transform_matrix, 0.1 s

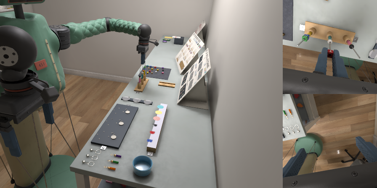R 508 -538 1191, 0 0 -100, 0 -100 0, 110. L 561 448 1039, 0 -1 -100, -2 -100 1, 12. Base. Camera 834 -859 1526, -18 86 -48, 97 23 4
right matrix: 1.000 0.000 -0.002 0.508 0.000 -1.000 0.001 -0.538 -0.002 -0.001 -1.000 1.191; gripper: 0.110
left matrix: 1.000 -0.018 0.000 0.561 -0.018 -1.000 -0.006 0.448 0.001 0.006 -1.000 1.039; gripper: 0.012
base: 0.000 0.000 0.000

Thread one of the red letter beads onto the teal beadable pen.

right matrix: 1.000 -0.001 -0.002 0.508 -0.001 -1.000 0.001 -0.539 -0.002 -0.001 -1.000 1.191
left matrix: 1.000 -0.018 0.001 0.561 -0.018 -1.000 -0.006 0.449 0.001 0.006 -1.000 1.033; gripper: 0.008
